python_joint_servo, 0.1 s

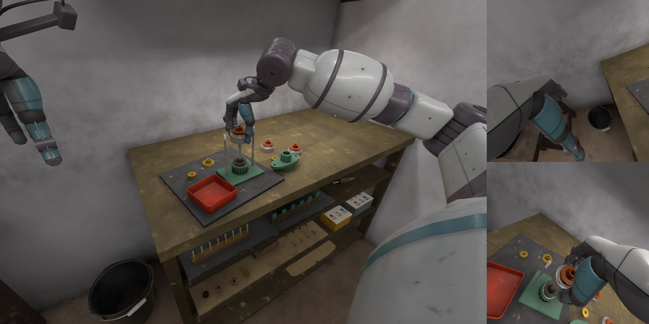R joints -1 84 54 119 69 -77 40, 625 -557 169, 2 -1 -100, 96 -28 2, 49, tips 21 20 153, 35 92 155, 9 88 154. L joints 141 20 -80 103 70 -96 81, 721 -109 282, 0 0 -100, -100 0 0, 119, tips 22 14 152, 30 -130 154, 6 -130 154. Torso joints 279. Camera 233 -71 450, 52 -67 -53, -79 -61 0
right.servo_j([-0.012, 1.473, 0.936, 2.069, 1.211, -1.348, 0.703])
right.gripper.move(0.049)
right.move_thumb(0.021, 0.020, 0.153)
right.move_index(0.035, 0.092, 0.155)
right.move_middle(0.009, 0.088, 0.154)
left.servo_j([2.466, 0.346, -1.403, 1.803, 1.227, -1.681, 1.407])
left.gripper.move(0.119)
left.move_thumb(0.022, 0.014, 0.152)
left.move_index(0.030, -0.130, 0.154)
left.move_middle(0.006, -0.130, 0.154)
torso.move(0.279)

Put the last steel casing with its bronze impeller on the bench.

right.servo_j([0.014, 1.491, 0.954, 2.053, 1.241, -1.382, 0.691])
right.gripper.move(0.035)
right.move_thumb(0.024, 0.059, 0.143)
right.move_index(0.032, 0.072, 0.150)
right.move_middle(0.009, 0.073, 0.149)
left.servo_j([2.466, 0.347, -1.402, 1.804, 1.228, -1.682, 1.408])
